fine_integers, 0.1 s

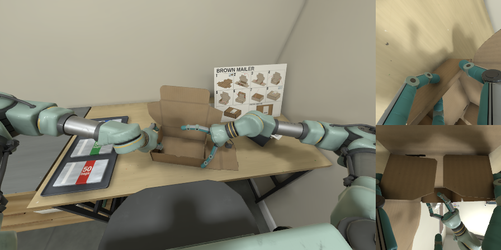R 429 -89 78, 19 79 -58, -77 48 41, 142, tips 0 -103 132, 89 51 133, -87 50 134. L 475 93 57, 55 -14 -82, 80 -20 57, 40, tips 0 54 146, 0 -5 141, -21 -12 151. Base. Camera 106 -12 527, 69 -9 -72, -13 -99 0
42898,-8884,7752,-9439,21938,9932,14210,0,-10326,13183,8896,5126,13317,-8683,5024,13445,47535,9328,5685,20672,16082,5008,3997,0,5425,14634,47,-505,14117,-2138,-1221,15057,0,0,0

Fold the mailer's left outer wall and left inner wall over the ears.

43258,-8094,7819,-9124,22009,9826,14210,0,-10014,13438,8497,4926,13617,-8383,4824,13745,47531,9182,5766,20666,16052,5005,4020,0,5420,14639,-890,-319,13488,-1824,-1136,14988,6,1,-2
